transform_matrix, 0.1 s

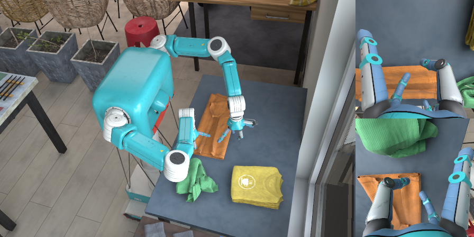R 295 -84 64, 1 1 -100, -68 74 0, 32, tips 0 -23 123, 95 0 110, 0 23 123, -97 0 108. L 493 12 84, 0 -1 -100, 70 -72 1, 32, tips 0 23 123, 94 0 111, 0 -22 123, -95 0 110. Base. Camera 700 -1000 1369, -30 60 -74, 94 32 -12
right matrix: -0.737 -0.676 0.008 0.295 -0.676 0.737 0.008 -0.084 -0.011 0.001 -1.000 0.064; gripper: 0.032; thumb: 0.000 -0.023 0.123; index: 0.095 0.000 0.110; middle: 0.000 0.023 0.123; ring: -0.097 0.000 0.108
left matrix: 0.715 0.699 0.005 0.493 0.699 -0.715 -0.007 0.012 -0.001 0.008 -1.000 0.084; gripper: 0.032; thumb: 0.000 0.023 0.123; index: 0.094 0.000 0.111; middle: 0.000 -0.022 0.123; ring: -0.095 0.000 0.110
base: 0.000 0.000 0.000

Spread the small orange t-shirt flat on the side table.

right matrix: -0.713 -0.702 0.006 0.294 -0.702 0.713 0.008 -0.078 -0.010 0.002 -1.000 0.063; index: 0.097 0.000 0.108
left matrix: 0.703 0.711 0.004 0.495 0.711 -0.703 -0.007 -0.026 -0.002 0.007 -1.000 0.081; index: 0.097 0.000 0.108; middle: 0.000 -0.023 0.123; ring: -0.096 0.000 0.108
